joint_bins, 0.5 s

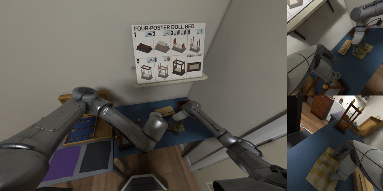R joints 18 39 -24 88 78 -80 -77, 522 -299 20, 0 0 -100, -10 100 0, 58, tips 12 14 134, 26 88 135, 7 88 135, -11 43 71. L joints 71 17 -96 129 27 -101 116, 415 -104 232, 0 0 -100, -98 20 0, 32, tips 15 -27 134, 25 -75 135, 7 -75 135, -11 -43 72. Torso joints 863. Base. Head -4 45. Camera 137 -8 784, 70 -5 -71, -7 -100 0

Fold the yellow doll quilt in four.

128 126 128 123 130 129 123 144 128 128 128 128 128 128 128 128 128 128 128 128 128 128 128 128 128 128 128 79 128 128 128 128 128 128 128 128 128 128 128 128 128 128 128 128 128 128
